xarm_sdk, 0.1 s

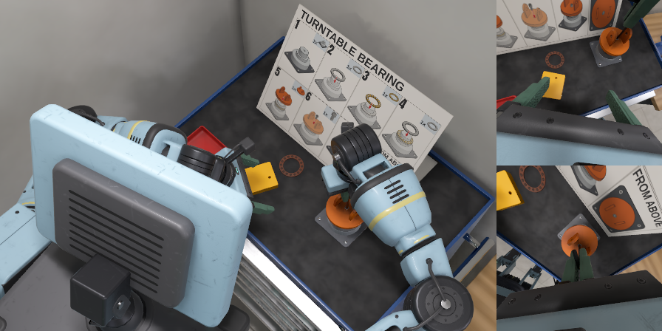R 489 -165 133, 1 -2 -100, 74 -67 2, 5. L 416 10 121, 44 -41 -80, -68 -74 0, 106. Base. Camera -36 -322 1332, 35 28 -89, 53 -85 -6
right.set_servo_cartesian([488.7, -164.5, 132.7, 179.0, 0.5, 47.9])
right.set_gripper_position(36)
left.set_servo_cartesian([415.9, 9.7, 121.3, 179.9, -36.7, -42.5])
left.set_gripper_position(822)
base.move(0.0, 0.0, 0.0)

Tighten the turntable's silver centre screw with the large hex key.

right.set_servo_cartesian([490.0, -167.2, 130.7, 178.6, 0.0, 17.3])
right.set_gripper_position(3)
left.set_servo_cartesian([416.0, 9.3, 121.8, 179.9, -36.6, -42.5])
